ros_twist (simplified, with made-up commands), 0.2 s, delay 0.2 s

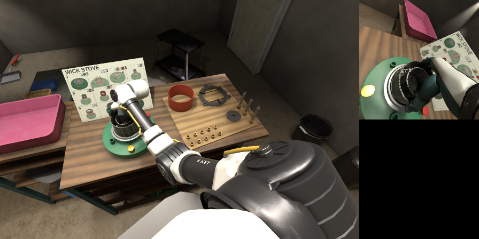R 600 -149 159, 0 1 -100, 84 55 0, 96, tips 16 -24 117, 21 114 120, 4 112 122, -12 108 121, -28 105 102. Base. Head -39 52. Camera 52 -50 775, 48 -39 -79, -62 -78 0

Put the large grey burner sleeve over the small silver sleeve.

twist: {linear: {x: 0.001, y: 0.004, z: -0.005}, angular: {x: 0.00, y: 0.00, z: 0.00}}
gripper: {position: 0.096}
thumb: {thumb_x: 0.000, thumb_y: 0.000, thumb_z: 0.000}
index: {index_x: 0.000, index_y: 0.000, index_z: 0.000}
middle: {middle_x: 0.000, middle_y: 0.000, middle_z: 0.000}
ring: {ring_x: 0.000, ring_y: 0.000, ring_z: 0.000}
little: {little_x: 0.000, little_y: 0.000, little_z: 0.000}
cmd_vel: {linear: {x: 0.000, y: 0.000}, angular: {z: 0.00}}
head: {pan: 0.00, tilt: 0.00}
